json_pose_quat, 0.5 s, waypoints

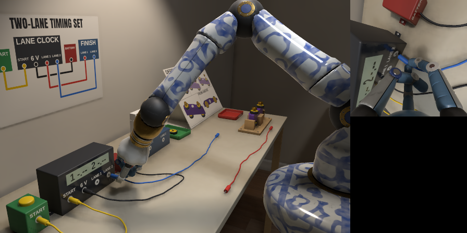R 626 113 43, 50 -5 -86, -86 7 -51, 14, tips 0 28 99, 8 3 145, -8 3 145. Base. Camera 131 744 475, 43 -85 -30, -89 -45 1
{"arm": {"position": [0.626, 0.113, 0.043], "rotation": [0.176, -0.654, 0.710, -0.195], "gripper": 0.014, "thumb": [0.000, 0.028, 0.099], "index": [0.008, 0.003, 0.145], "middle": [-0.008, 0.003, 0.145]}, "base": [0.000, 0.000, 0.000]}

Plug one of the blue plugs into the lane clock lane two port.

{"arm": {"position": [0.630, 0.112, 0.043], "gripper": 0.000, "index": [-0.002, 0.001, 0.140], "middle": [0.002, 0.001, 0.140]}}
